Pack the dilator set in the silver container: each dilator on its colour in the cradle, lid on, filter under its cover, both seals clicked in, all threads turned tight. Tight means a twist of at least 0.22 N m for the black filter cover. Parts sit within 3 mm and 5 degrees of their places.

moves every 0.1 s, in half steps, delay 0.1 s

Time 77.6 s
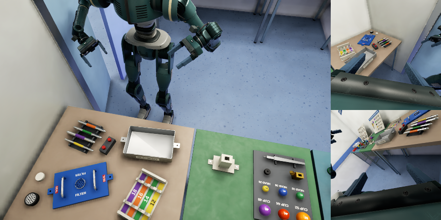C557 R395715478560537429421540454110e362685591 L502673428418543463468518593110e558705498

hold
B500501497
B501505488
B503511476
B505516464
B507520454
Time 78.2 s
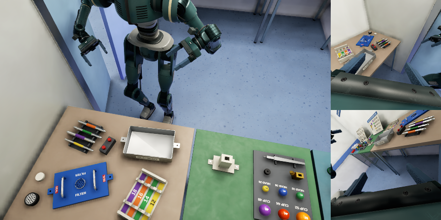C557 R396715480555537425418540459110e370685595 L498673423415543468474518595110e560705489

B508524445
B509527437
B510529431
B511531426
B512533423
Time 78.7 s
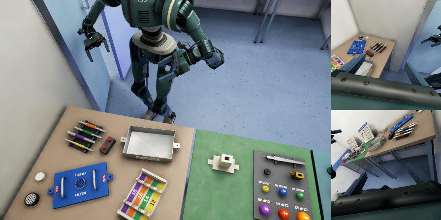C557 R397715486535537414410540480110e400685604 L483673406410543490498518598110e558705455

B512533423
B512532425
B511531428
B510529433
B509526439
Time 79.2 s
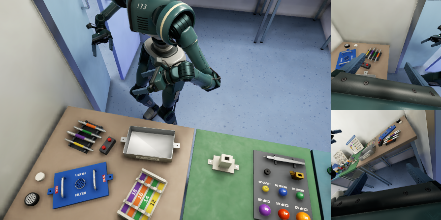C557 R400715493510537407408540506110e436685605 L461673392411543515525518595110e547705418

B507522448
B506518458
B504513468
B503508479
hold
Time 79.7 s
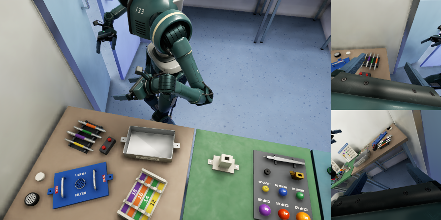C557 R403715496496537407410540520110e455685602 L448673387414543529539518590110e536705400

hold
hold
hold
hold
hold
hold
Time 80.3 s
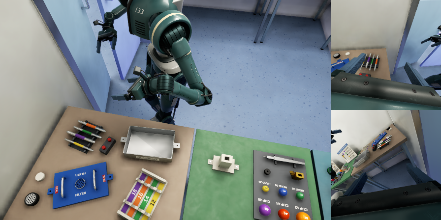C557 R403715496496537407410540520110e455685602 L447673387414543528539518590110e536705400

L504508490500500498460
L508518478498500494460
L512532460498500488460
L518544442496500484460
L522556428496500480460
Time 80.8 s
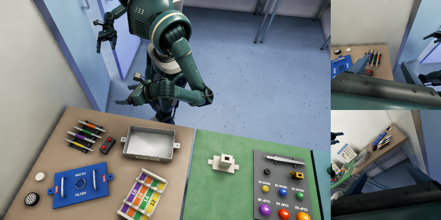C557 R403715496496537407410540520110e455685602 L450680379418550528541517590080e538703399

L524560422496498478460
L526562420494498478463
L526564420494498478500
L526564420496498478500
L526562420496500478500
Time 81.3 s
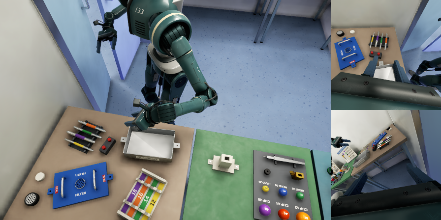C557 R403715496496537407410540520110e455685602 L457697357430566525543512590035e541696392

L528562418494500476500
L528562418494498476500
L526562420494498478500
L526562420494498478500
L526560420494498478500
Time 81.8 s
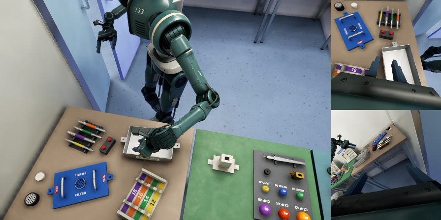C557 R403715496496537407410540520110e455685602 L465714335446581522544506589034e539687382

L526560420494500478500e470470460
L526562418494500478500e460474460
L526560418494498478500e450476460
L524556424494498480500
L520548434496498482500
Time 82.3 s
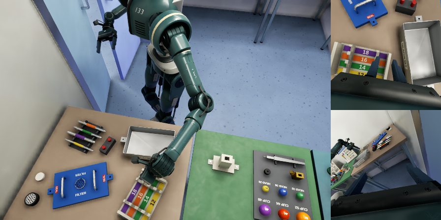C557 R403715496496537407410540520110e455685602 L473731314463591518545501589034e527680371

L514534454496498488500
L508520472496500492500
L502510488498500496500
L498504496
hold
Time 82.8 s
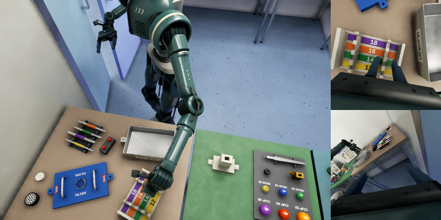C557 R403715496496537407410540520110e455685602 L475736307469594516544499590034e519678368

hold
hold
L498510500
L496524502
L494540502
L496548502
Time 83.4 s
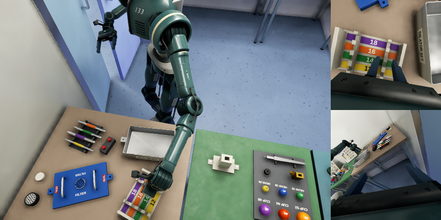C557 R403715496496537407410540520110e455685602 L475740307469594516544499590034e517680368

L496542502
L498530500
L500516500
hold
L500498498500500498500
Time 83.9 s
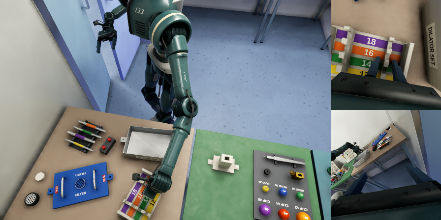C557 R403715496496537407410540520110e455685602 L474748307469594516544499590034e514682368

L500498500500500498466
L500500500
hold
hold
hold
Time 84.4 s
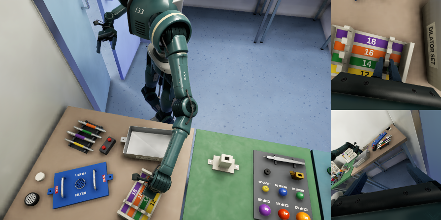C557 R403715496496537407410540520110e455685602 L474748307470594516544499590011e514681368

hold
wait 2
L500488500
L500472500
L500446502498498502500
L498428508498492502500e544490504
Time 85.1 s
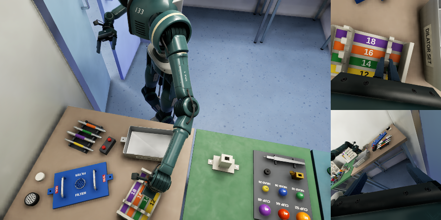C557 R403715496496537407410540520110e455685602 L474742307470594516544499590011e518680368

L496428514500486500500e546488508
L494444520500478500500
L490466526500472502500
L490484530500468502500
L490494532500464500500
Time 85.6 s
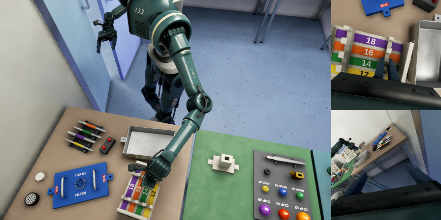C557 R403715496496537407410540520110e455685602 L472729314467594507519500598011e531679372

L490498534500464500500
L490500534500466502500
L490500532500466500500
L490500532500464500500e516524526
L490498532500464502500
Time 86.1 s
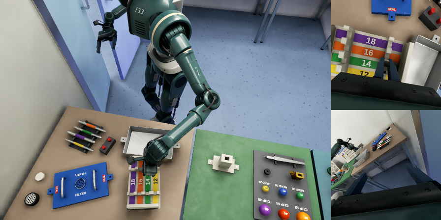C557 R403715496496537407410540520110e455685602 L469730322467594497489500599011e538683379

L492498532500464502500
L492500532500464500500
L490500532500466500500
L490500532500466500500
L492500534500464500500
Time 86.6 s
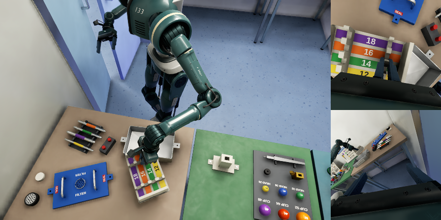C557 R403715496496537407410540520110e455685602 L467730331469594485456500590011e542689385

L492500534500464500500
L492498534500466500500
L492498534500466500500
L494500532500464500500
L494500532500464500500
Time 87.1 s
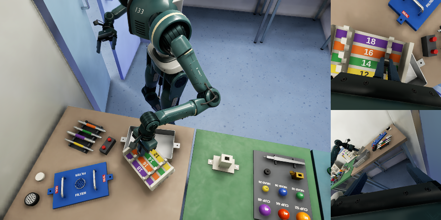C557 R403715496496537407410540520110e455685602 L465730341477594475426500567011e541694390

L492500534500464500500
L492500534500466500500
L492498534500466500500
L492500534500464500500e484514502
L492500534500464500500e488504492
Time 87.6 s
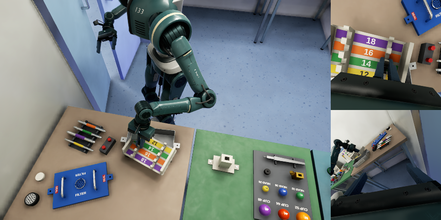C557 R403715496496537407410540520110e455685602 L463730349486594469409500542011e537699393

L494500534500466500500e490496486
L494498532500468500500e490492484
L496498528502472498500e490490482
L498500520502480498500e492490484
L498500512500488500500e496490486
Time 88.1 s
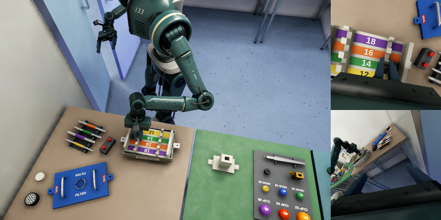C557 R403715496496537407410540520110e455685602 L461730357495594467401500515011e535697389

L498500506e502488488
L500498504e502486488
L502500502500500498500e504484486
Le504484486
L500498500
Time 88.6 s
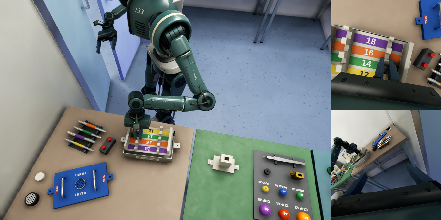C557 R403715496496537407410540520110e455685602 L461730358496594467401500513011e536694386

hold
hold
L500508498502498500500e500494496
L500520496e502490492
L500532498e506486490
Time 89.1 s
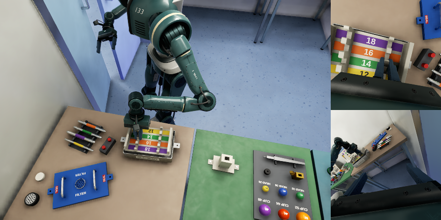C557 R403715496496537407410540520110e455685602 L461733358496595468401500512011e537692385

L500538500500500498500e504494498
L500546500e502506508
L500550500
L500540500
L500524502
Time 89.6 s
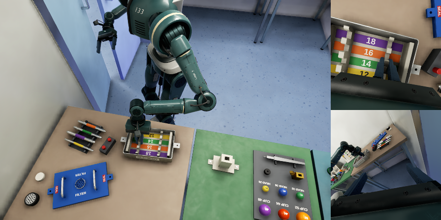C557 R403715496496537407410540520110e455685602 L461745357497595468401500512011e537694386

L500512502
hold
hold
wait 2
L502502500
L504506502498500500513
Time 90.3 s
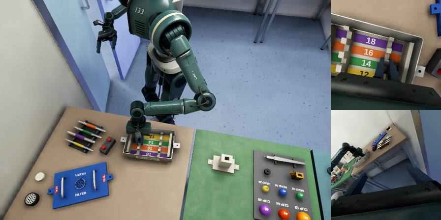C557 R403715496496537407410540520110e455685602 L461746358497595468401500512011e537694387

hold
hold
hold
hold
hold
L500488500
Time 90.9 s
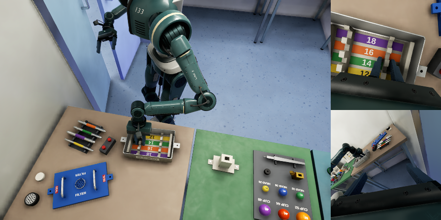C557 R403715496496537407410540520110e455685602 L461747358497594467401501512024e537694387

L500472500
L500446500
L498430500500502500503
L494434502500506502500e500466470
L488450504500510502500e500460466
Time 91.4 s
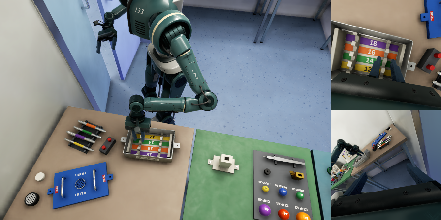C557 R403715496496537407410540520110e455685602 L461733358495594467401500514027e538689383

L476474506498518504500e498472476
L464492510496526508500
L458502514494532510500
L454504514494534510500
L454506514494534510500
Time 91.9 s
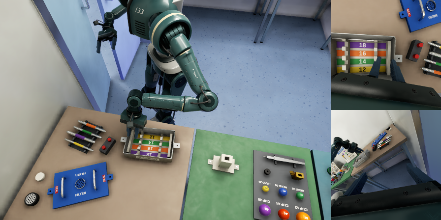C557 R403715496496537407410540520110e455685602 L451730361481592466407494538027e537685379

L454506514494534512500
L454506514494536512500
L454506516494536510500
L454506516494534510500
L454504516494534512500
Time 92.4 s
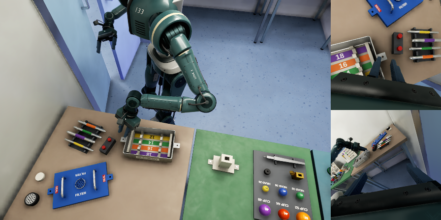C557 R403715496496537407410540520110e455685602 L438732365461587471426489566027e535686379

L454504516494536512500
L454506518494536510500
L454504516494534510500
L456504518494534512500
L456506518494536512500
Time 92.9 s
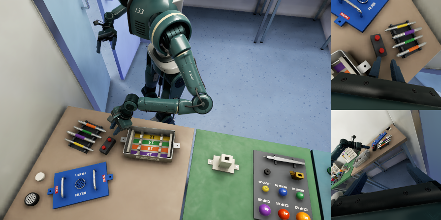C557 R403715496496537407410540520110e455685602 L425733370443580483456487589027e532687378

L456504518494536510500
L456504518494534510500
L456504518494534510500
L458506518496534510500
L458504518496536512500
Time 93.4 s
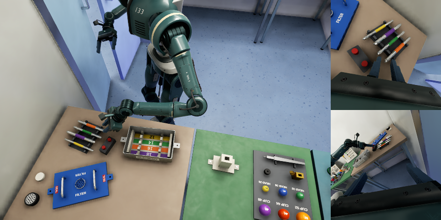C557 R403715496496537407410540520110e455685602 L413735375433574500489489599027e525688376

L458504520494536512500
L458504520492534510500
L458506520494534510500
L460506518494536510500
L464506518494534510500
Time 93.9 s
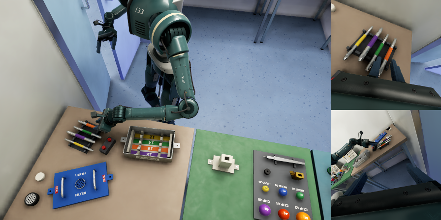C557 R403715496496537407410540520110e455685602 L402736380429568518519495598027e516690374

L468504516494530510500
L476502512496520506500
L486500506498512504500
L494500504498506502500
L498500500
